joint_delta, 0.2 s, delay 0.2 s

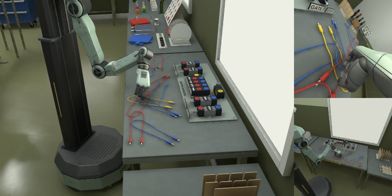R joints -6 8 113 -44 -111 39, 507 -90 16, -26 -16 -95, 52 -86 0, 9, tips 22 37 128, 23 76 130, 8 53 89, -14 48 80. Torso joints 601. Base. Camera 1222 -1426 906, -39 77 -51, 90 43 -4

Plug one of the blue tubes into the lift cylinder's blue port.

R499510529491483482501t500500500i500500500m500500500r500499499 B500500500
